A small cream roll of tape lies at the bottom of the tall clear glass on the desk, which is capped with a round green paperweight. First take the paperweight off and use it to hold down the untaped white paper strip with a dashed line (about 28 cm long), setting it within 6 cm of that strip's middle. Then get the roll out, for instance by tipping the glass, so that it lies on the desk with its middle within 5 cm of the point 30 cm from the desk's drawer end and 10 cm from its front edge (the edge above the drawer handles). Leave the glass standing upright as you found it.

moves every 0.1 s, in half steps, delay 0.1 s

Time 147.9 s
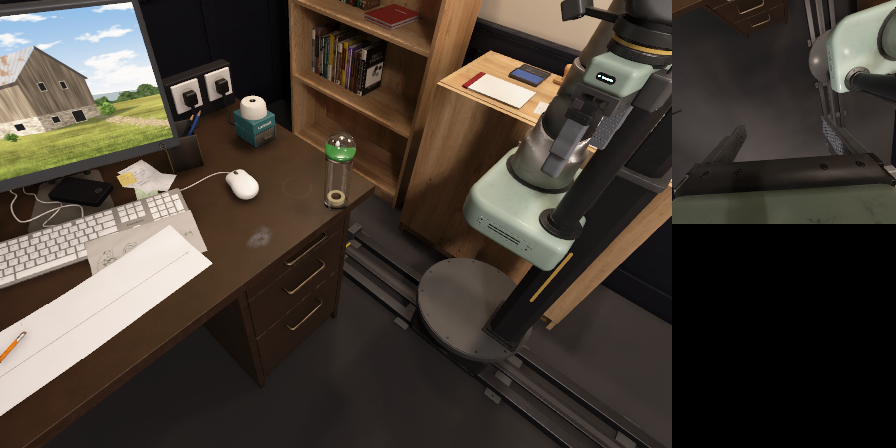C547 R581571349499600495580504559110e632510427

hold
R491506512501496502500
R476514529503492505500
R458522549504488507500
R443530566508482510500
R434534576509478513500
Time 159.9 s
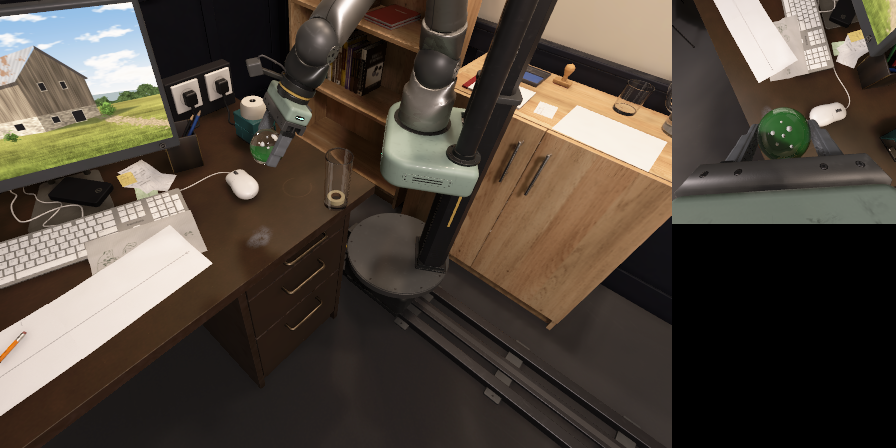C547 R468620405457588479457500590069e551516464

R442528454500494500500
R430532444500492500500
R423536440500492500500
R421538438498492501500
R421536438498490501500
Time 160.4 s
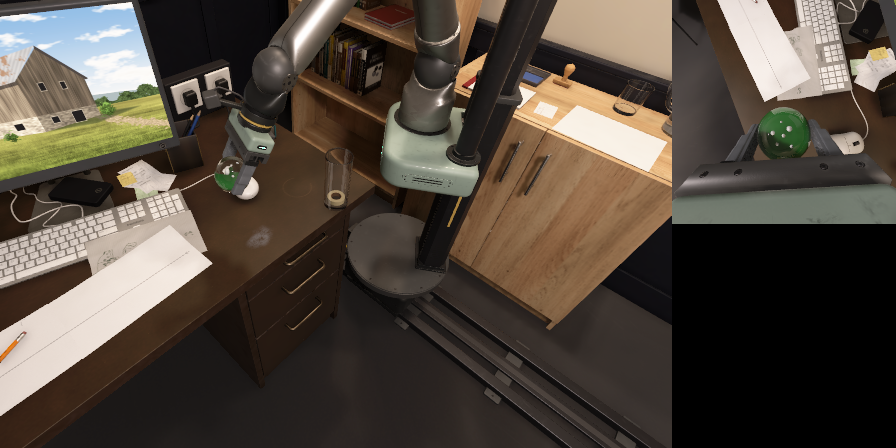C547 R449630390459588477451500587069e532528450

R421536438500490500500
R421536438500492500500
R423536438499492502500
R421536438498490501500
R421536438498490501500
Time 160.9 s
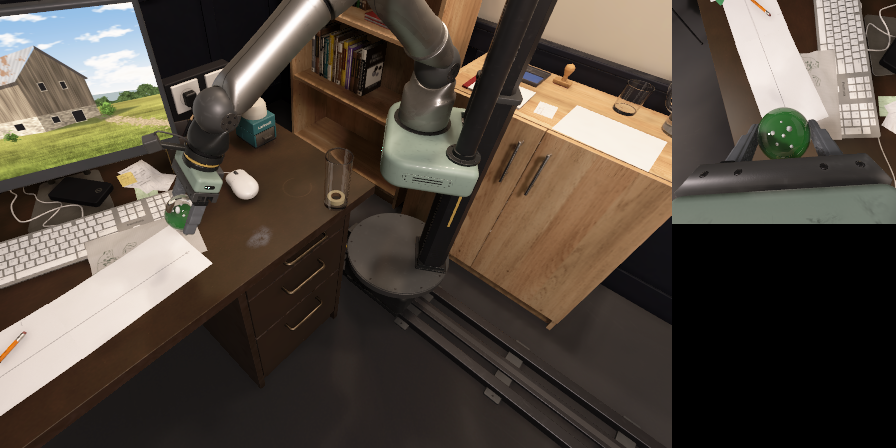C547 R427641373461588473443500582069e512549440

R421538438499492502500
R424538436499492502500
R435546448499492502500
R451552460499494502500
R471556476
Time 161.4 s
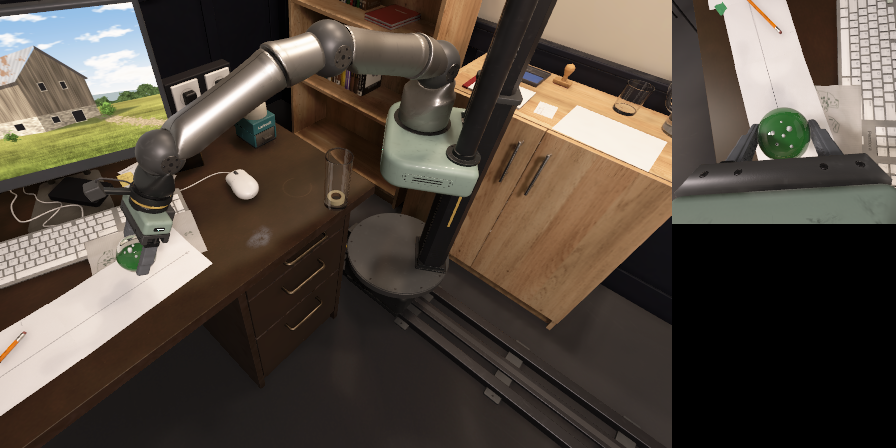C547 R408656357463588471437500578069e498584432

R488560491
R499542498
R500526500
R502510501
hold
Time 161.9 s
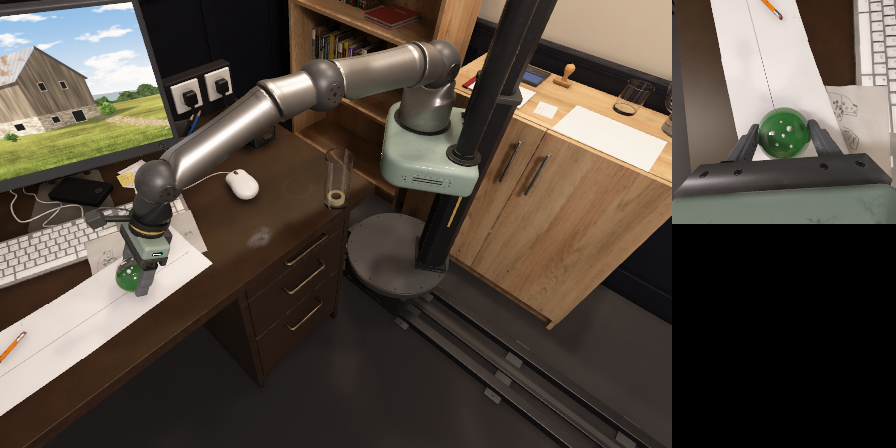C547 R407664357462588470437499578069e497593431

hold
R500502500501500498530
hold
hold
hold
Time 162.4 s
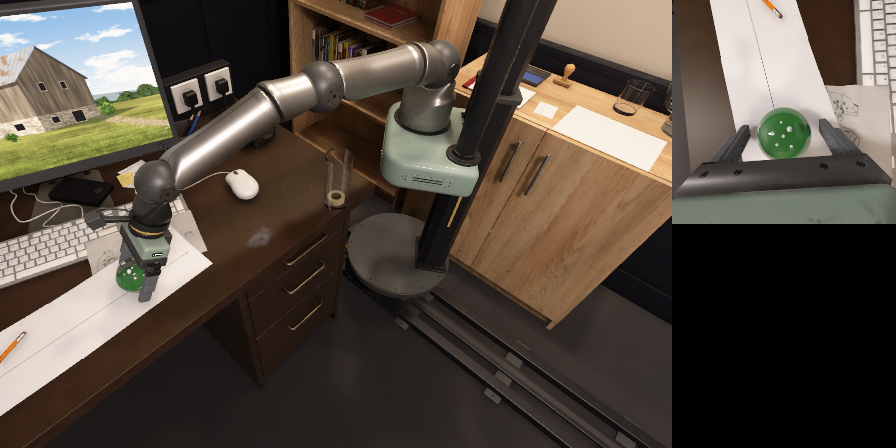C547 R407665357463588470437500578099e497595431

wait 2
R508478508504496499500
R519454515511492499511
R535434524519488499500
R550434530526484497500
R564452532530482496500
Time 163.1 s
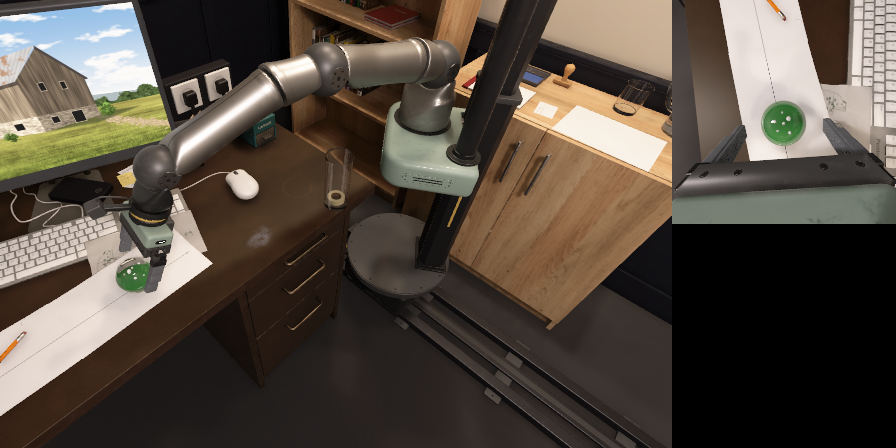C547 R413654361466591477432492573110e501578432

R573480530532480496500
R578496527534480497500
R577498529535480495500
R578500527533480494500
R578502527532480496500
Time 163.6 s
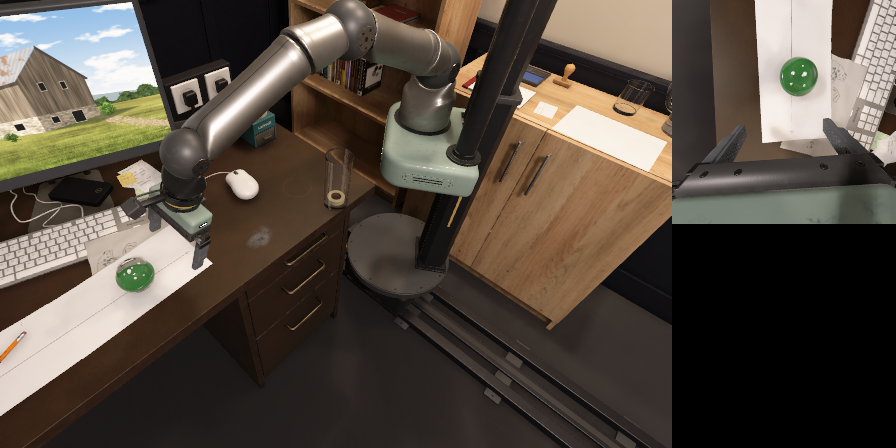C547 R433649369472596500419476553110e512563429

R578500525534480497500
R576500524535480495500
R576498526532482496500
R576498526532482496500
R574496524532480496500
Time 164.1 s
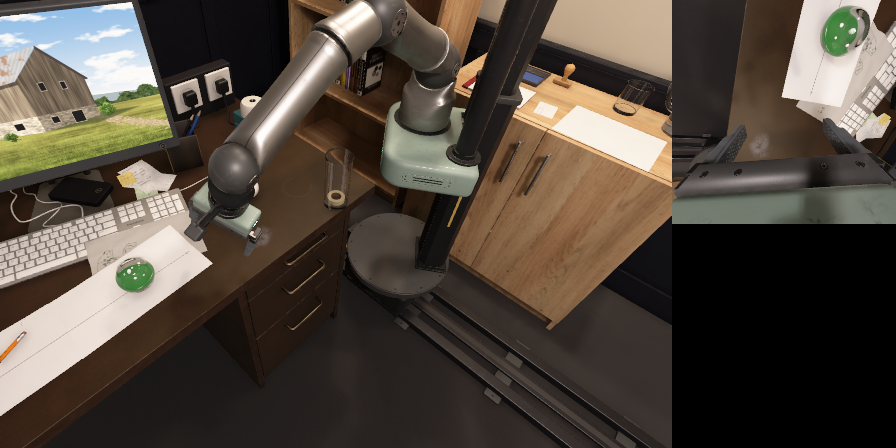C547 R454649376472593524410466528110e524555424

R574498526534480497500
R576496526534480497500
R574498526533480494500
R574496526533482494500
R572496523532482496500
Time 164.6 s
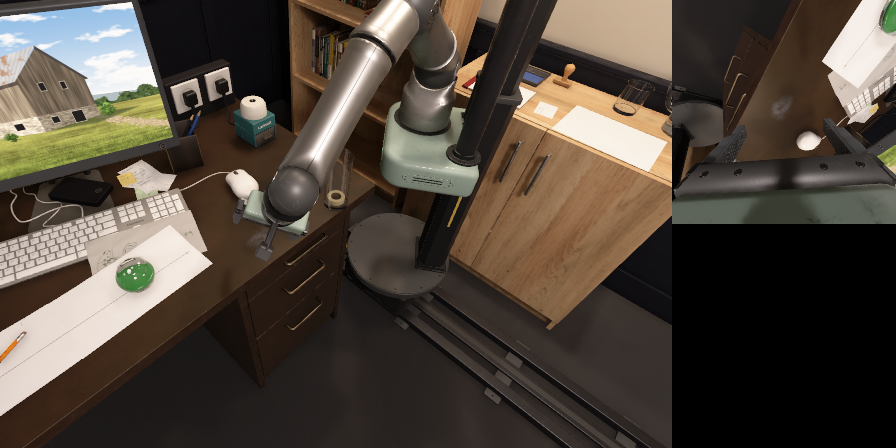C547 R477648384469582548406466496110e535551420

R574496524532480496500
R574494524532480496500
R572494523532480496500
R572494523532480496500
R572494523532482496500
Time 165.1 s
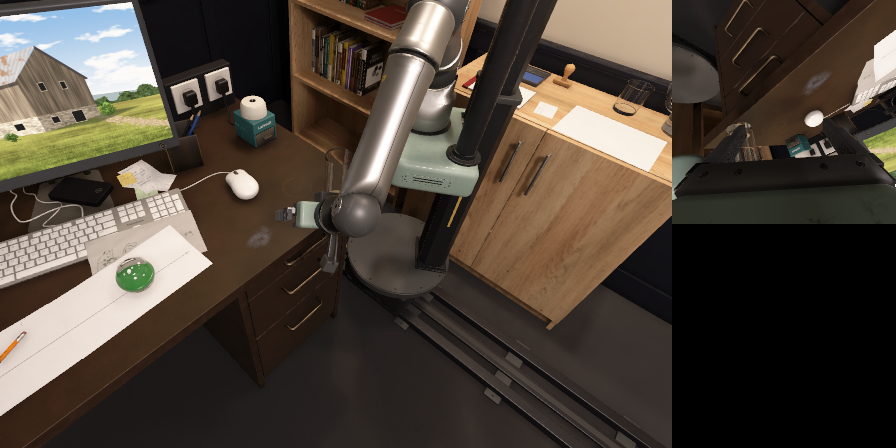C547 R498647391460566564409475468110e547549417

R572494523532482496500
R569498527534480497500
R561500535532480496500e543504487
R545508556532482496500
R528514572530482498500
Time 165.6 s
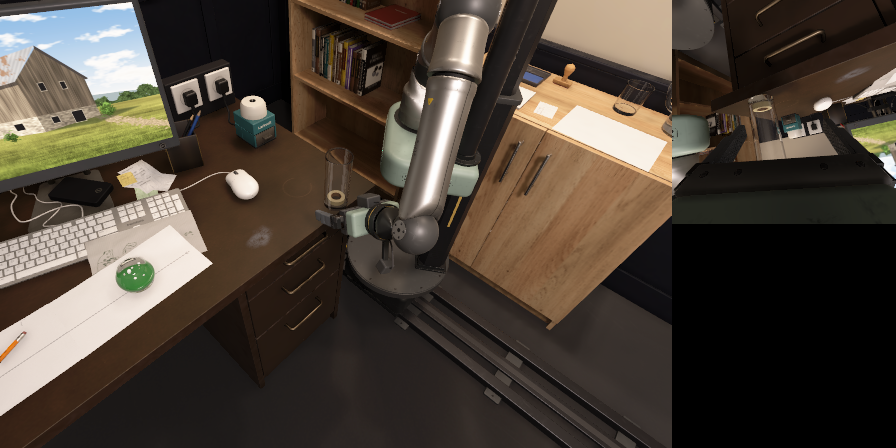C547 R515646401449546573416491446110e558549414

R514516566521486497500
R506510547515492498500
R502506525
hold
hold
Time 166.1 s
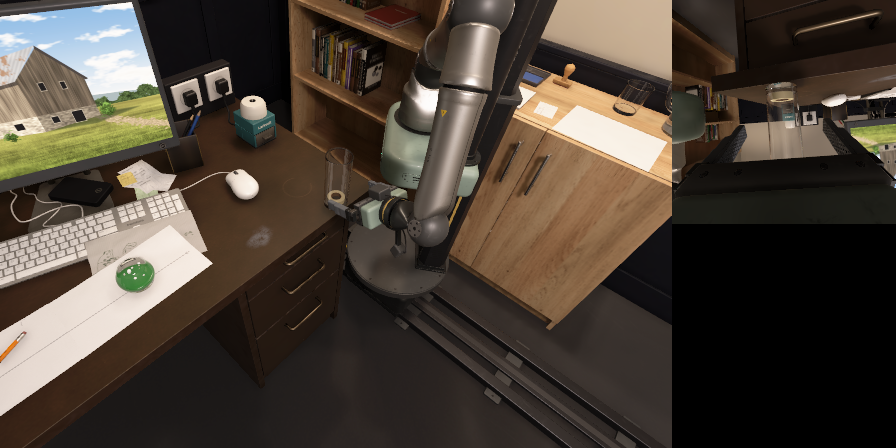C547 R517649411444537574420500440110e559549414

R500500500500500500500
R498502501500500500474
R488508513
R475514531
R465520545
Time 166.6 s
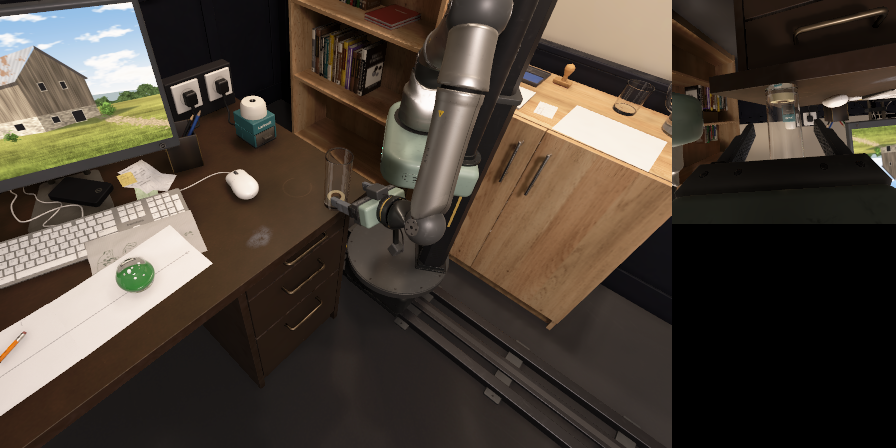C547 R514651415444537574420500440084e558549414

R459524551
R465520545
R477514531501500498500
R488508515
hold
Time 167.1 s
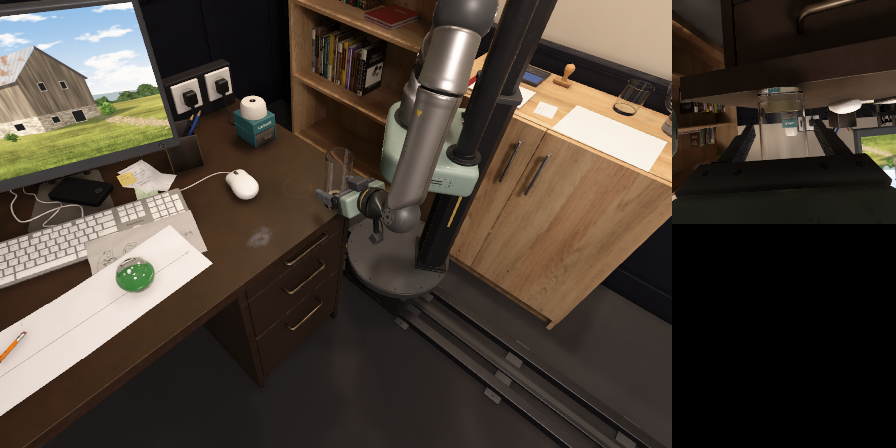C547 R506655425444538574420500440084e553550414

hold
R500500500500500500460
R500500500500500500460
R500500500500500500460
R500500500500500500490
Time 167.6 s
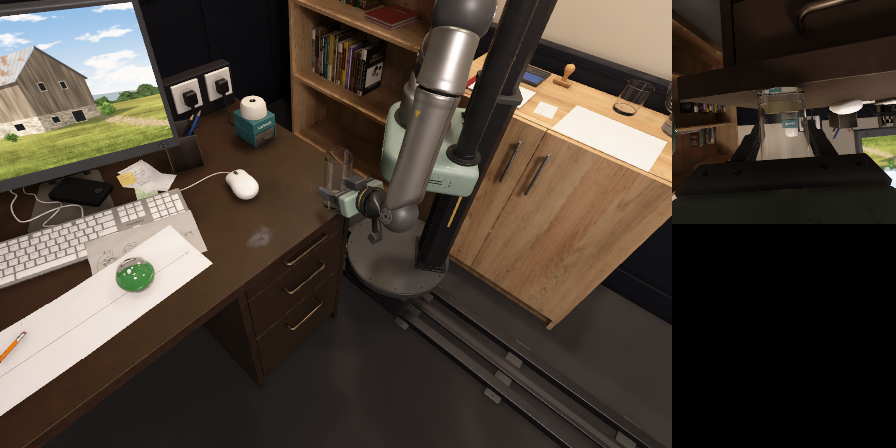C547 R506655425444538574420500440061e553550414

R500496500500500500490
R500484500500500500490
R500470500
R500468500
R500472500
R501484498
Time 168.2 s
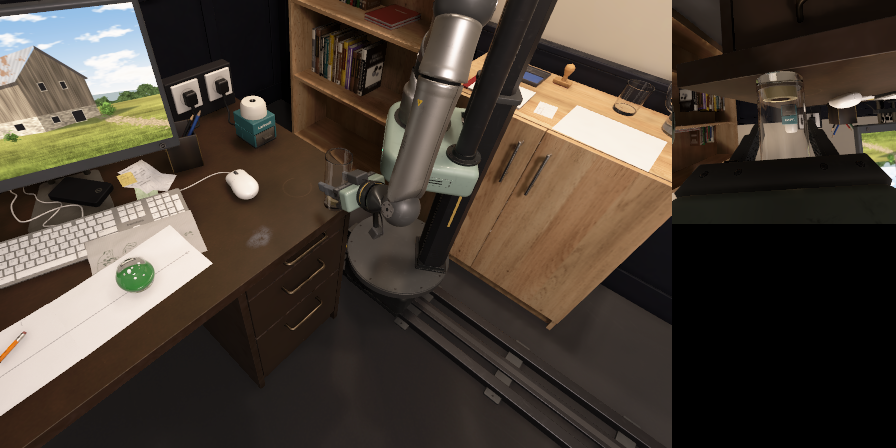C547 R506649425444538574420500440063e554545418

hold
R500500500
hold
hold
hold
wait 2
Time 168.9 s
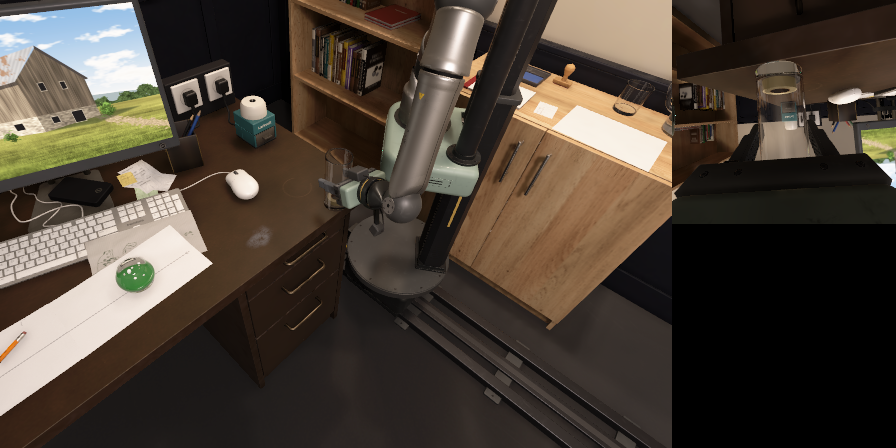C547 R506648425444538574420500440062e554545418

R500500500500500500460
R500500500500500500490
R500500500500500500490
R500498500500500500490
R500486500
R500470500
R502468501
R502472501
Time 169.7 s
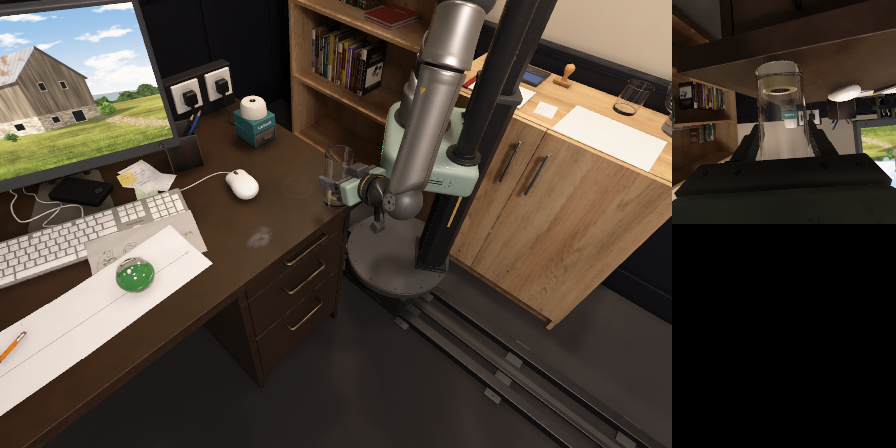C547 R506644425444538574420500440062e554541421

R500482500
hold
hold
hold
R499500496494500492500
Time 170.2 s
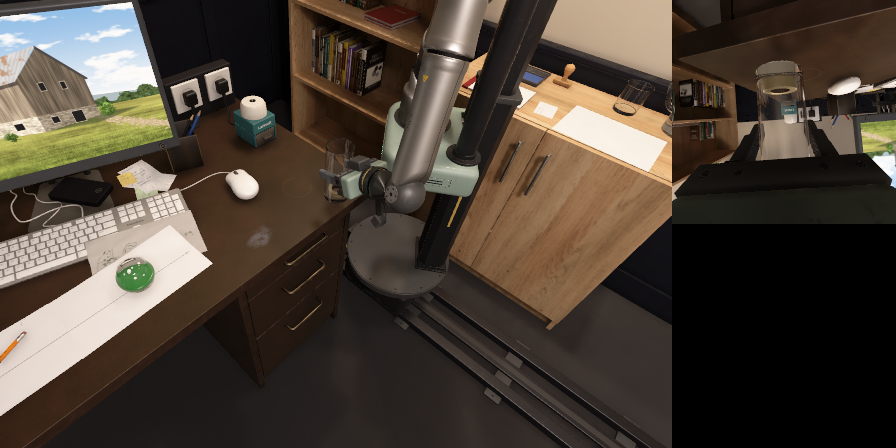C547 R506641425444538574420500440062e555540422

R498502493488500482500
R495504488484502473500
R489504480482500468500
R484504473480500468500
R482504468480500468500
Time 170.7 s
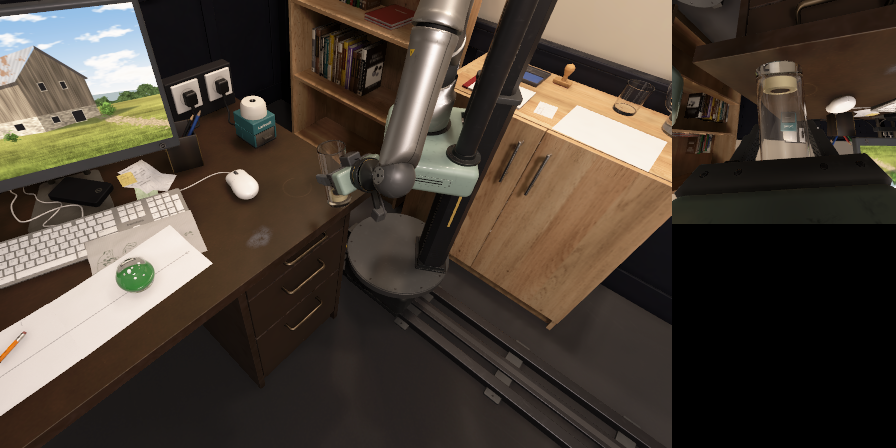C547 R504643421457561567421511439062e548534431

R475504462480500468500
R473504460482500468500
R472508457482500468500
R471514455480500468500e460510510
R471518455480500468500
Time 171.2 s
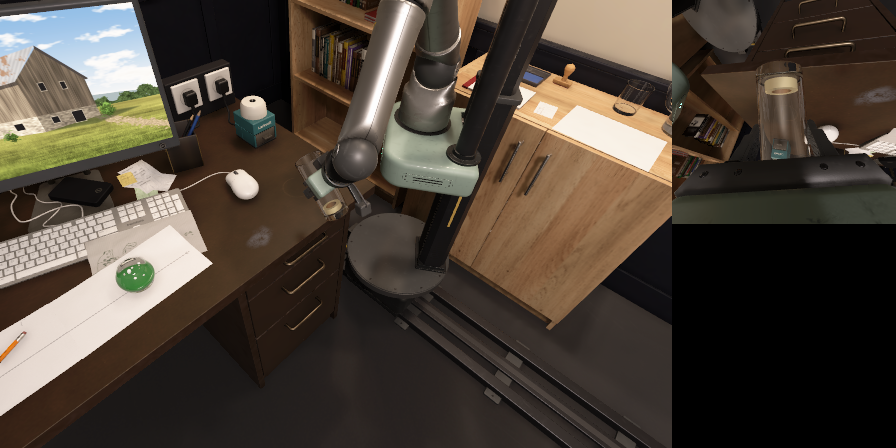C547 R497645409480582553427523436062e537534436

R471520455480500468500
R470522457480500468500
R474522458480500468500
R477522461480500468500
R480522466480500468500
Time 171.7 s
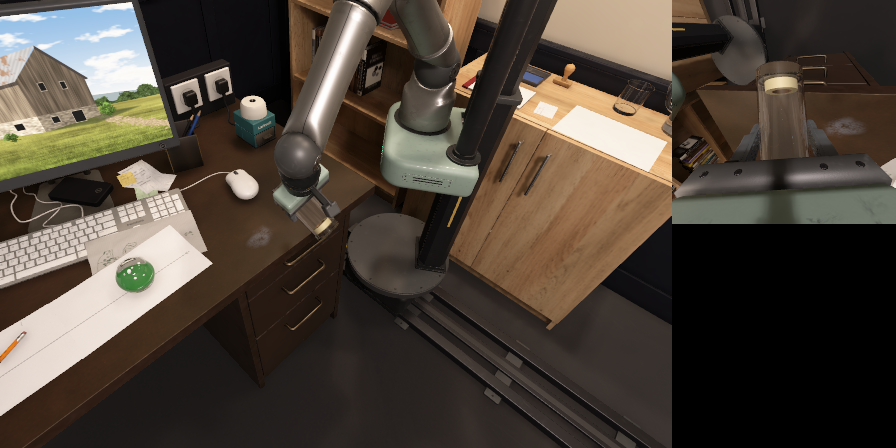C547 R489651397508593536436532431062e522542438

R485520471480500468500
R490518477480500468500
R496516484480500468500
R500512492480500468500
R502506494480500468500
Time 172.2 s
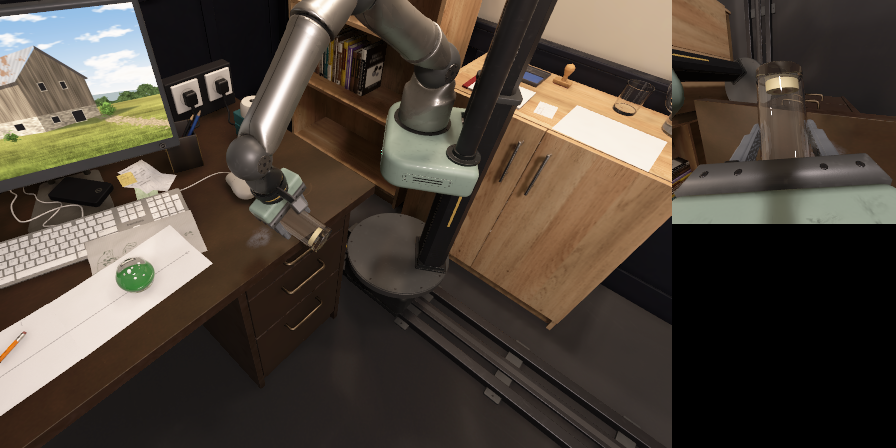C547 R487656392537591518447536424062e507552444

R503502497482500466500
R505500497482500466500
R505498497480502468500
R505496497480502468500
R504496499483500471500
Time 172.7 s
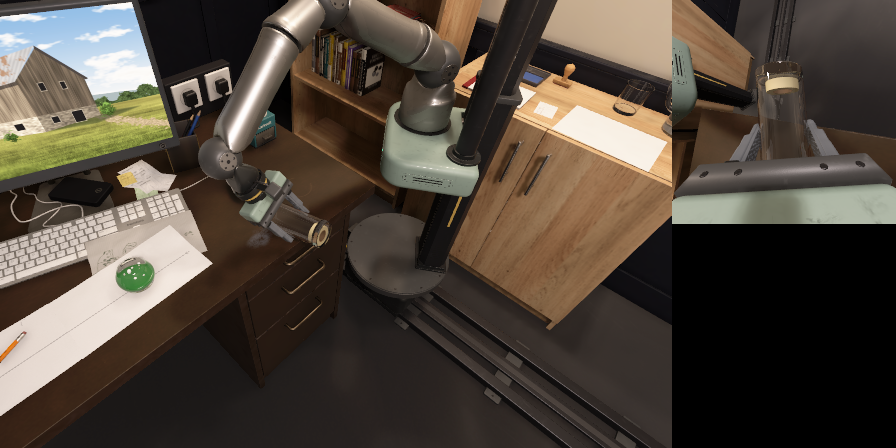C547 R488656391564577501458536417062e495562452

R502498501497500495500
R498500501513500520500
R498500501519498530500
R495502503517500529500
R497500503510500517500
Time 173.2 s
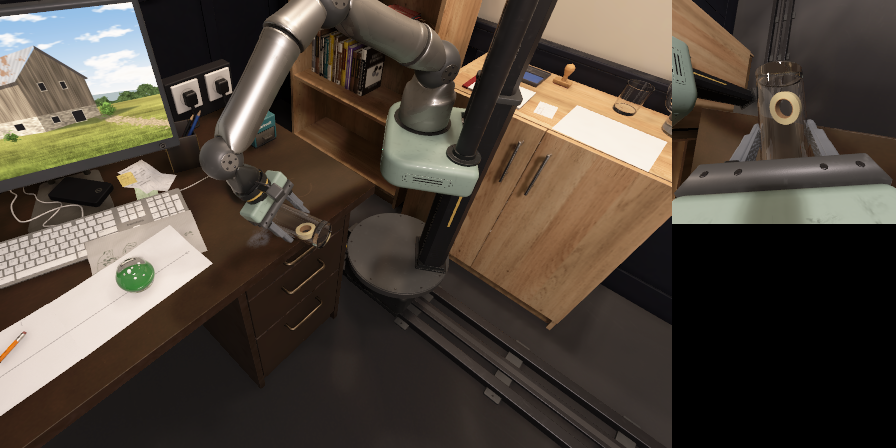C547 R487657391551585509452537420062e499558449

hold
R498500499500500500500
hold
R504498499499500498500
R517496492491500485500
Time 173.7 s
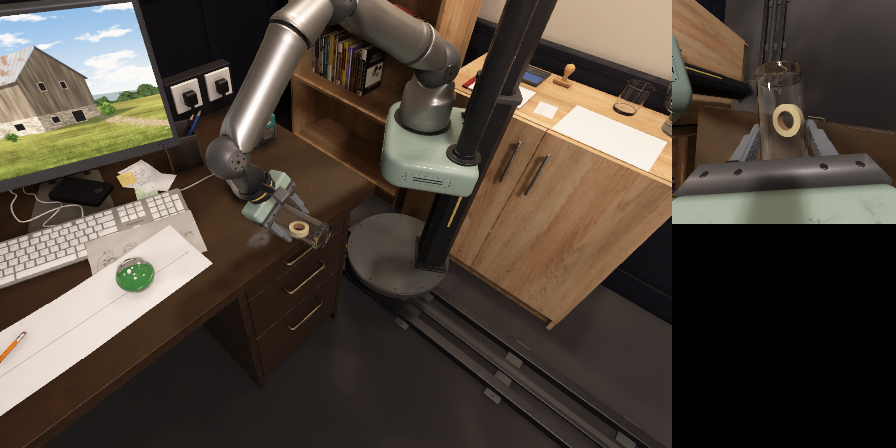C547 R487657391551585509452537420062e500557448

R524494486484498475500
R512494493481500470500
R498494501482500468500
R490494506480500466500
R488492505480500466500e465552522
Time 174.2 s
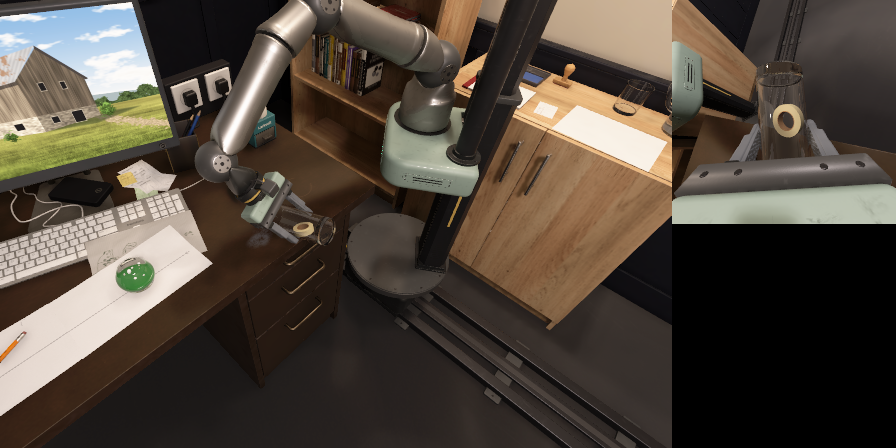C547 R490656390573569497463535414062e491567455

R488488507482500468500
R487484509482500468500
R488486507484500473500
R490488506487500478500
R495490505490500483500
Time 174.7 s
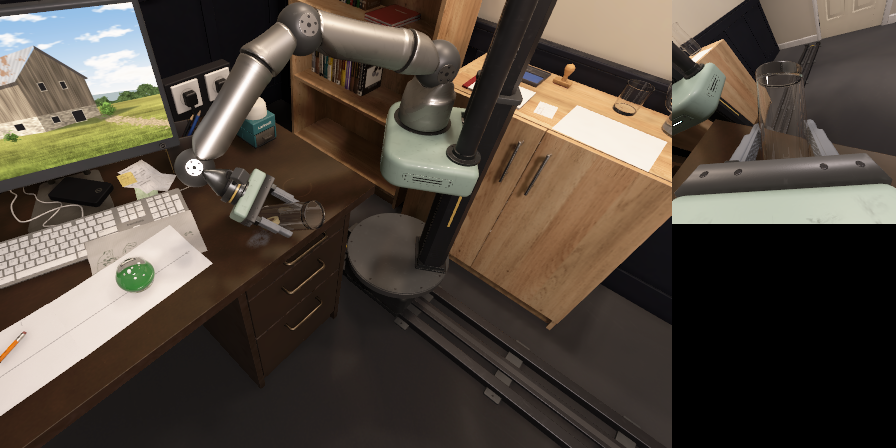C547 R487652392588546488472529409062e484580459

R495494505493500488500
R495496503496500493500
R498498499497500495500
hold
R500498500
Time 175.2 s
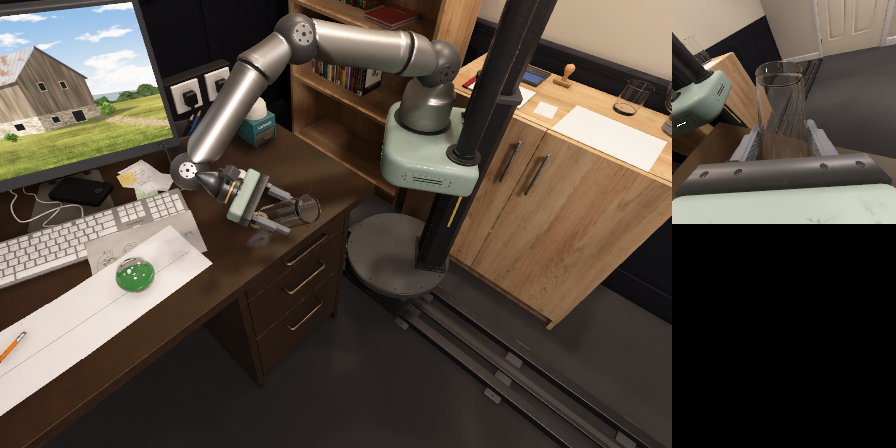C547 R486651392591539486474528407062e483584460

hold
hold
R517496490505500505500
R532492482509500513500
R527494484513500522500
R512500495515500529500
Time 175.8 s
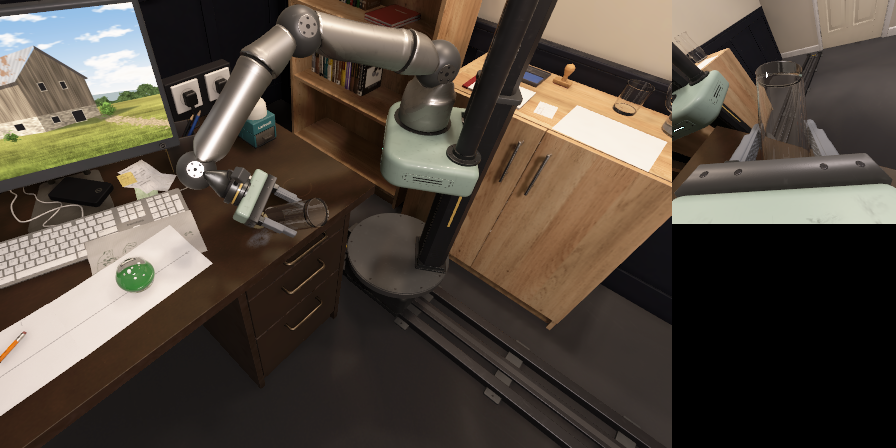C547 R490651389585551489470531410062e486576458

R502500499517500529500
R500500500519500530500
R497502503518500532500
R497500503518500532500
R495498503519500530500
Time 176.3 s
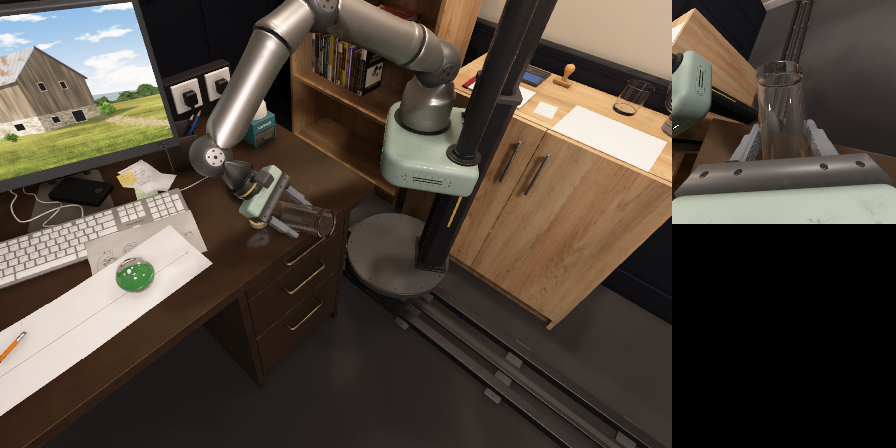C547 R490651390568573499460536415062e495561454

R497500503519500530500
R498498508518500532500
R501496511518500532500
R503494513519500530500
R506494518519500530500
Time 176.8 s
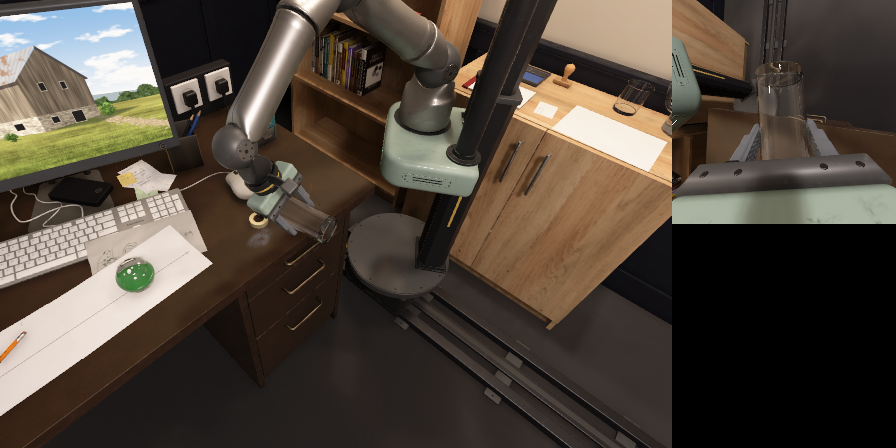C547 R490651393541590516448537423062e506550448

R509492521519500530500
R510490523519500530500
R512490526518500532500
R515488531518500532500e560464483
R518488534519500530500
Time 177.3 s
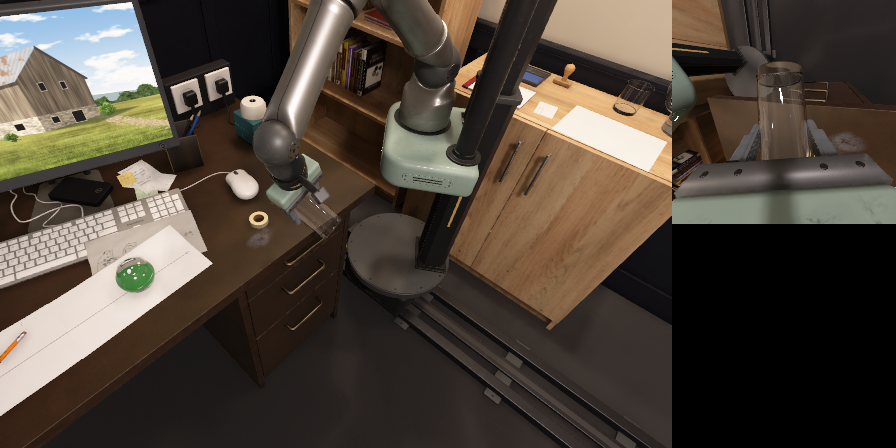C547 R493649399515594531438534429062e521539443

R518488534519498530500
R519488536519498530500
R519488536519500530500
R521488537519500530500
R522488535518500532500
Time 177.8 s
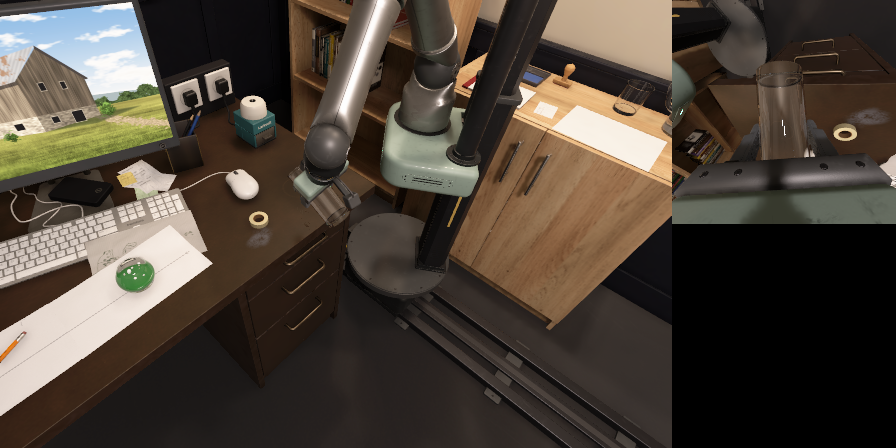C547 R498646409488587548429526434062e535533440

R520490534520500532500
R518492534521500530500
R518492532519500530500
R517492529519500530500
R516494527519500530500
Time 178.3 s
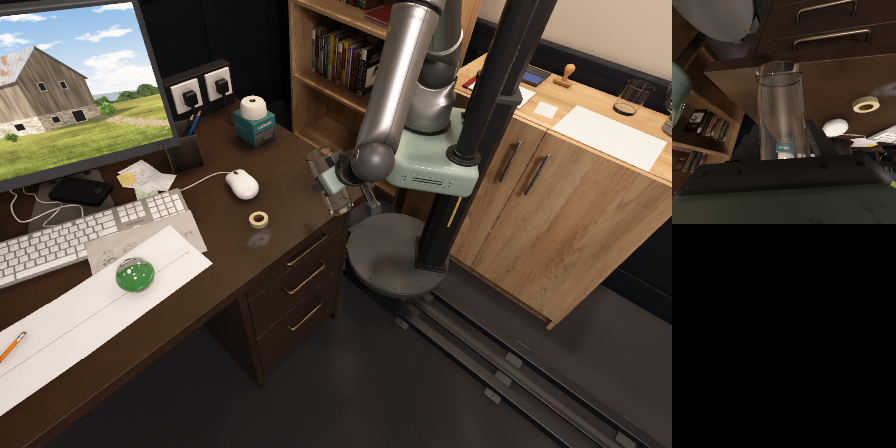C547 R503644419464569562423515438062e545532434

R514496524518500532500
R512500524518500532500
R509504519519500530500
R507512514518500527500
R504520507515500523500
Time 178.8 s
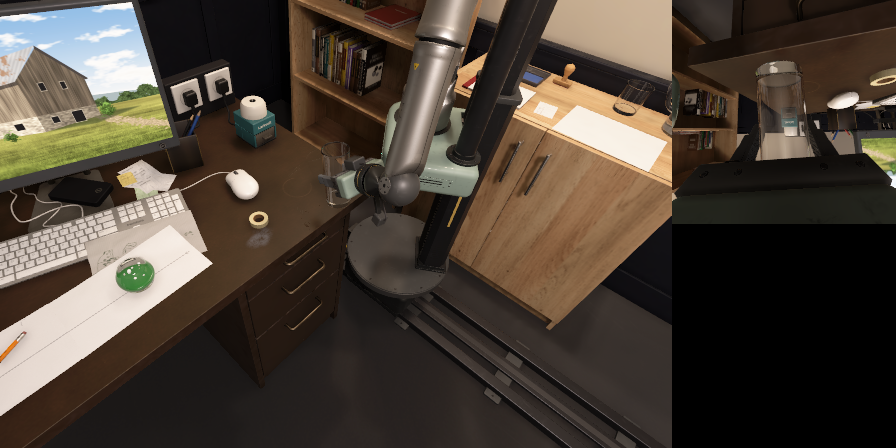C547 R506645424447544572420503440062e552540423

R503520503509502513500
R501516502503500505500
R499508502
R500502500500500500500
hold
hold
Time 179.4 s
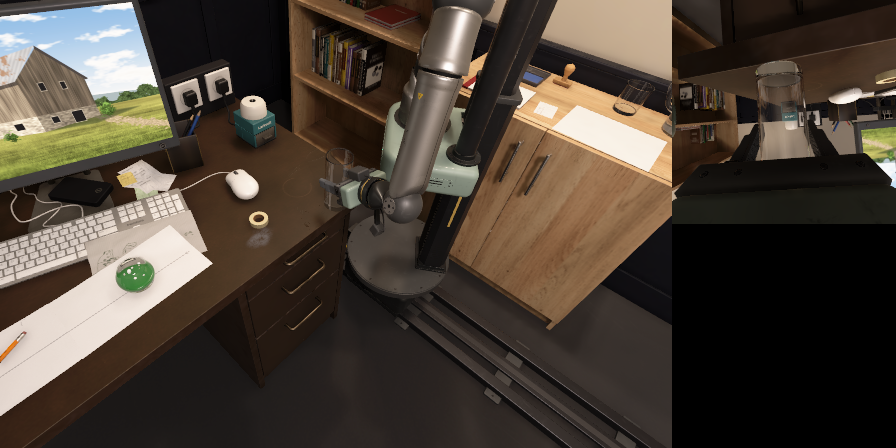C547 R507648425444537574420500440062e553545419

R500502500500500500537
hold
hold
hold
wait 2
R512492485
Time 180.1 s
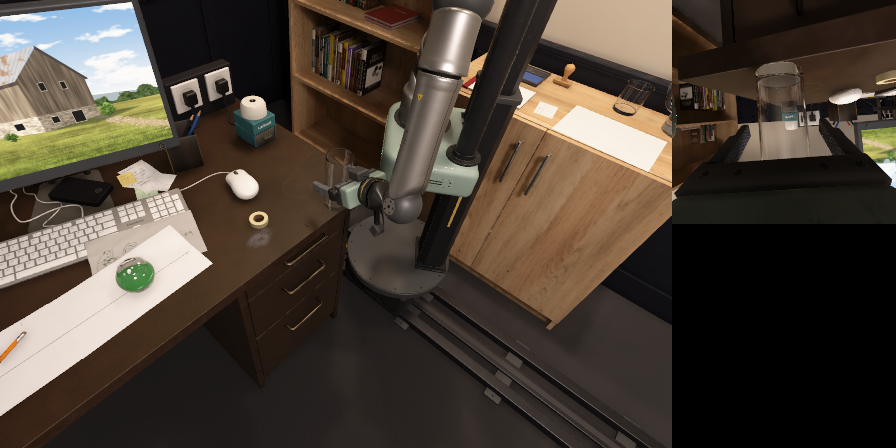C547 R507648425444537574420500440099e553545418

R526484465e522498495
R539474446
R542470435
R518480426500498500500
R482498421500494500500
